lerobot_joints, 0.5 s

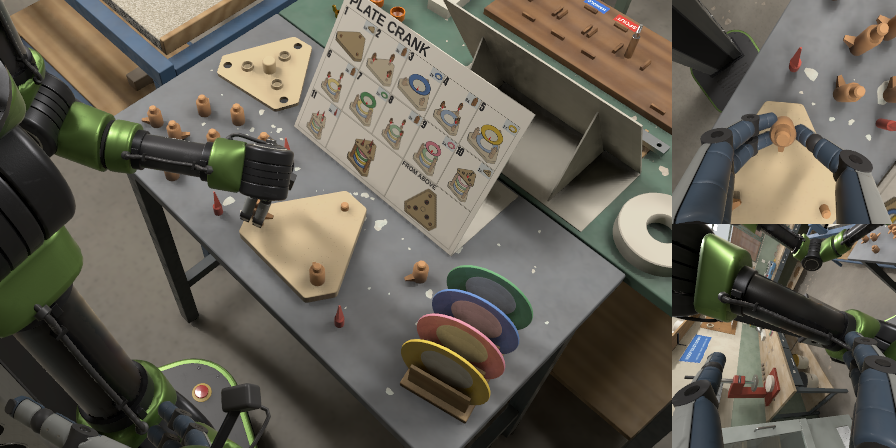R joints 57 9 128 20 115 -14, 122 -346 1420, -52 79 -32, 55 2 -83, 126, tips 0 -75 146, 12 74 147, -12 74 147. L joints -30 -8 94 -42 -93 -104, 361 153 923, -21 17 -96, 62 78 0, 17, tips 0 18 145, 12 -16 146, -12 -17 146. Torso joints 835. Base. Camera 228 -602 2019, 19 51 -84, 94 -35 0
{"right_j1.pos": 57.2, "right_j2.pos": 8.6, "right_j3.pos": 127.7, "right_j4.pos": 19.7, "right_j5.pos": 114.8, "right_j6.pos": -13.7, "right_grip.pos": 100, "right_thumb_x.pos": 0.0, "right_thumb_y.pos": -74.8, "right_thumb_z.pos": 145.6, "right_index_x.pos": 11.5, "right_index_y.pos": 73.6, "right_index_z.pos": 146.7, "right_middle_x.pos": -11.5, "right_middle_y.pos": 73.6, "right_middle_z.pos": 146.7, "left_j1.pos": -29.6, "left_j2.pos": -7.9, "left_j3.pos": 93.8, "left_j4.pos": -41.9, "left_j5.pos": -92.8, "left_j6.pos": -104.1, "left_grip.pos": 14, "left_thumb_x.pos": 0.0, "left_thumb_y.pos": 18.3, "left_thumb_z.pos": 144.7, "left_index_x.pos": 11.5, "left_index_y.pos": -15.7, "left_index_z.pos": 146.3, "left_middle_x.pos": -11.5, "left_middle_y.pos": -16.6, "left_middle_z.pos": 146.2, "t1.pos": 835.3, "forward.pos": 0.0, "left.pos": 0.0, "turn_left.pos": 0.0}

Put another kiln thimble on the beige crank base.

{"right_j1.pos": 57.2, "right_j2.pos": 8.6, "right_j3.pos": 127.7, "right_j4.pos": 19.7, "right_j5.pos": 114.8, "right_j6.pos": -13.7, "right_grip.pos": 100, "right_thumb_x.pos": 0.0, "right_thumb_y.pos": -74.8, "right_thumb_z.pos": 145.6, "right_index_x.pos": 11.5, "right_index_y.pos": 73.6, "right_index_z.pos": 146.8, "right_middle_x.pos": -11.5, "right_middle_y.pos": 73.6, "right_middle_z.pos": 146.8, "left_j1.pos": -28.9, "left_j2.pos": -8.2, "left_j3.pos": 93.4, "left_j4.pos": -41.1, "left_j5.pos": -91.6, "left_j6.pos": -102.7, "left_grip.pos": 2, "left_thumb_x.pos": 0.0, "left_thumb_y.pos": 9.3, "left_thumb_z.pos": 141.7, "left_index_x.pos": 11.5, "left_index_y.pos": -7.1, "left_index_z.pos": 143.5, "left_middle_x.pos": -11.5, "left_middle_y.pos": -9.1, "left_middle_z.pos": 143.4, "t1.pos": 835.3, "forward.pos": -0.1, "left.pos": 0.2, "turn_left.pos": 0.0}
